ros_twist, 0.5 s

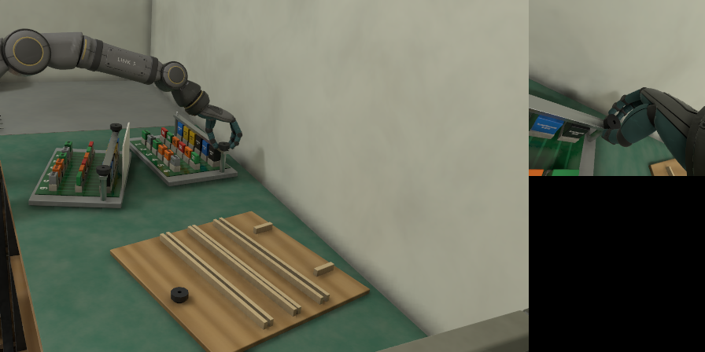R 750 25 91, 19 0 -98, 92 -34 18, 25, tips 12 20 104, 21 56 105, 4 59 106. Base. Camera 179 -1190 590, 46 80 -39, 88 -45 11

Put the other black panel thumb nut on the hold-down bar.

twist: {linear: {x: -0.058, y: -0.099, z: 0.066}, angular: {x: 0.00, y: 0.01, z: 0.10}}
gripper: {position: 0.034}
thumb: {thumb_x: 0.000, thumb_y: -0.010, thumb_z: 0.000}
index: {index_x: -0.001, index_y: 0.013, index_z: 0.000}
middle: {middle_x: 0.002, middle_y: 0.007, middle_z: 0.001}
cmd_vel: {linear: {x: 0.000, y: 0.000}, angular: {z: 0.000}}
